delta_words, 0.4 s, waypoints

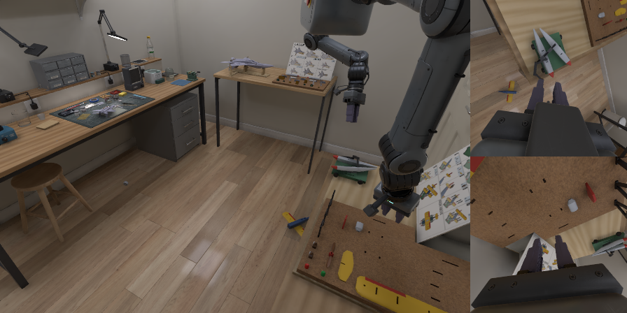R 465 552 550, 37 89 26, -60 2 80, 28. L 535 507 1094, -9 86 -50, -85 -32 -42, 22. Base. Camera 1534, 1 55 84, 100 -1 0

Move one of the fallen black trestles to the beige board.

R left 5 up 5 away 25 tipnear 10 ccw 22 tipright 3 close 6 L right 20 down 70 near 20 tipaway 0 B500500500
